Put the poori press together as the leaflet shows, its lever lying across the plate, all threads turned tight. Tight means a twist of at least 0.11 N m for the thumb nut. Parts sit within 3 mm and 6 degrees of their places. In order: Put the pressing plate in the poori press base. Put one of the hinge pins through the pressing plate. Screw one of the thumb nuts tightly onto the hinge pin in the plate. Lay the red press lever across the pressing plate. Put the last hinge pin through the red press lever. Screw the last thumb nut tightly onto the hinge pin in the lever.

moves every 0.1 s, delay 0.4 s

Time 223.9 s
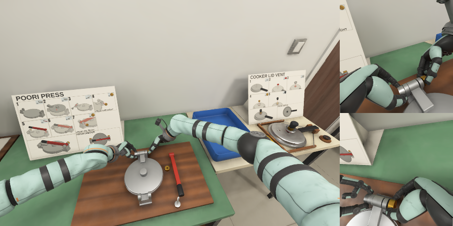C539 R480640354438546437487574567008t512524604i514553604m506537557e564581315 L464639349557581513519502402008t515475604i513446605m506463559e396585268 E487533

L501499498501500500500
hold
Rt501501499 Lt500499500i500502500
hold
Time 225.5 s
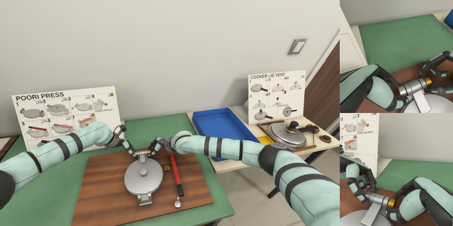C539 R480640352431568477479512597009t513524604i514555605m506536561e579587309 L463640350568563462516437424012t513479604i513446605m506463561e408578280 E487533

R500500504466501492500e476465525 L499497494534500506500t500494499i500505499
R501500505464501492500m500500497e470486514 L501498494536500507500t499493498i500507498m500500497
R500501503463500493500t501513496i502490497 L503499493537501506500t499491497i501508497e479526471
R500501501466499493500t501507498i501495499m500500499 L504499493534501505500t499495499i501504499m500500499e489548463
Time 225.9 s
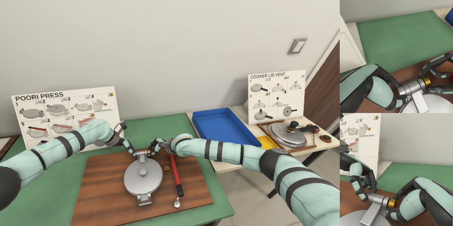C539 R480640352431567474480518596007t513526604i513554604m506537558e579590307 L463640350566567465517442420009t513477604i514447605m506463559e410577282 E487533

R499500501471499494500t500501500i500501500m500500502 L502499495530500505500t500501500i501500500m500500502
Rt501499500m500500502 L501499497515499502500t500503501m500500502
R501497497507500501500i500501500 L500499500494499498500t500503500i500499500
R502497496524500504500 L501500502477500495500t500502500
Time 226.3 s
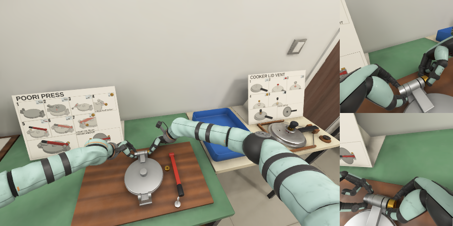C539 R480640354437551441486567573008t512524604i513552604m506537555e567581314 L463640350558581505519493402009t515476604i513446605m506463556e396581271 E487533

R503497496533500506500 L500500504467499494500e509455537
R503497496536500507500 L497499505464499494500e520471532
R501497494535499508500 L498498504464500493500i500499500m500500502e529488527
R499497493534499508500t499500500i499501501m499500506e523532478 L499498503465500493500t498498500i499502500m499500505
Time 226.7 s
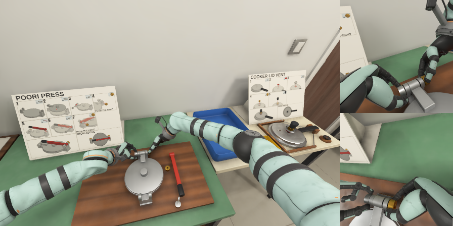C539 R480640353438545435488576564010t512523604i513554604m506537557e561581315 L464639349557581516519506402012t514478604i514445605m506463557e396590264 E487533

R499498494531500508500t499501500i499502501e517550468 L500499502468500493500t499498500i500501500
R501498497525501506500t500506499i500497499m500500504 L501498501475501495500t499494499i500505499m500500502
R501499499506501502500t501511497i502491497m500500498 L502497499494501499500t500489497i501509497m500500498
R500500501486501498500t501513496i502487496 L501497496514500504500t501487496i502512496
